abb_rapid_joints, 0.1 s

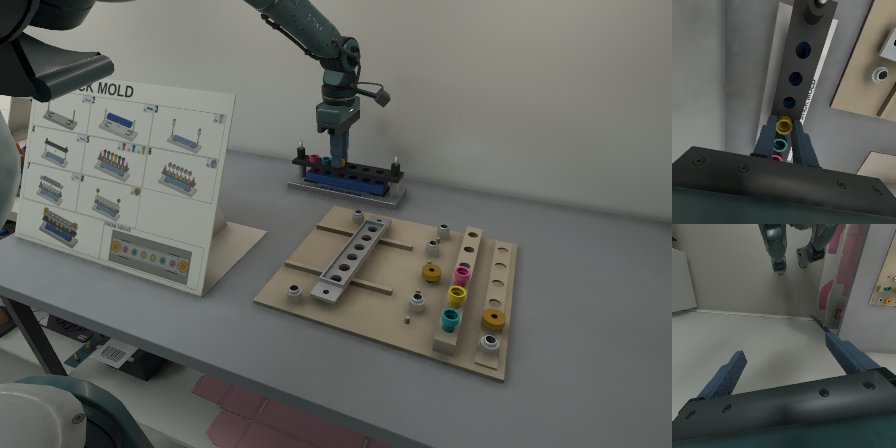R joints -39 137 81 112 -46 100 -110, 317 -154 492, 0 0 -100, 0 100 0, 110. L joints 42 92 -93 49 -51 55 -75, 187 758 74, 0 0 -100, -33 -94 0, 21. Torso joints 492. Base. Camera 246 -42 425, -7 84 -54, 100 8 0
T_ROB_R: MoveAbsJ [-39.3,137.4,81.4,111.7,-45.8,100.4,-109.6], vmax, fine, tool0;
T_ROB_R: g_MoveTo 110.0;
T_ROB_L: MoveAbsJ [42.3,92.2,-92.6,49.4,-50.7,55.5,-74.6], vmax, fine, tool0;
T_ROB_L: g_MoveTo 21.2;
Set_torso [492.0];
Set_base [0.0,0.0,0.0];

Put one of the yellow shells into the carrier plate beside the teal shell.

T_ROB_L: MoveAbsJ [42.4,91.8,-92.4,48.6,-50.7,56.4,-74.8], vmax, fine, tool0;
T_ROB_L: g_MoveTo 34.2;
Set_base [-0.1,-0.2,0.0];
